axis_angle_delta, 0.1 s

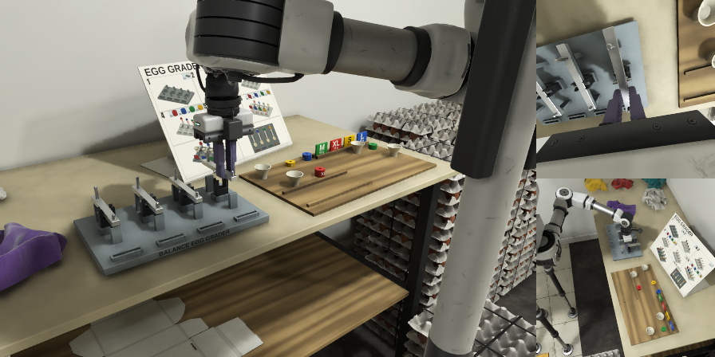R 629 263 94, -1 0 -100, 21 -98 0, 13. Base. Camera -153 518 423, 84 -38 -39, -41 -91 1

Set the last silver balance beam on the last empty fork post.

position: 0.0 0.0 -0.3; rotation: 0.54 -0.38 -0.75 0.2; gripper: 0.8
